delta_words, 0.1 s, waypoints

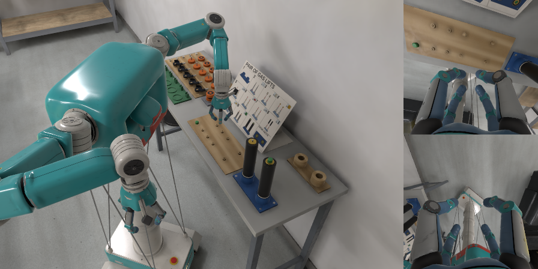R -150 683 451, 0 100 0, -92 0 39, 62, tips 0 -38 123, 38 0 123, 0 38 123, -38 0 123. L 78 925 1118, 0 100 0, 100 0 -7, 29, tips 0 21 123, 21 0 123, 0 -21 123, -21 0 123. Base. Camera 1120, -1 67 74, 100 1 0

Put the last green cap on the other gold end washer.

R right 0 tipaway 0 close 1t500500500i500500500m500501500r500500500 L left 32 down 40 away 56 tipaway 0 close 1i500500500m500500500r500500500 B500500500
